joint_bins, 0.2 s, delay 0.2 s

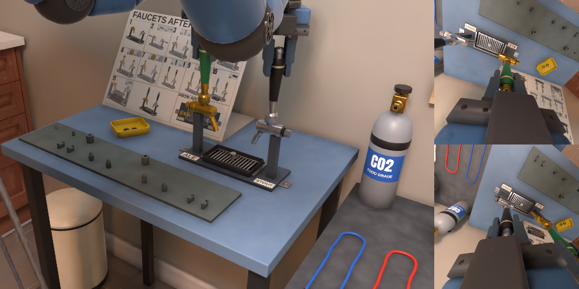R joints -13 41 70 0 -110 155, 642 -90 1096, 0 0 -100, -61 79 0, 29. L joints -14 41 69 0 -110 -155, 641 80 1096, 0 0 -100, -20 98 0, 29. Torso joints 831. Base. Camera -143 -435 1360, 76 46 -46, 54 -84 4

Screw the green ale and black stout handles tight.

128 128 128 128 128 129 0 128 128 128 128 128 128 0 128 128 128 128
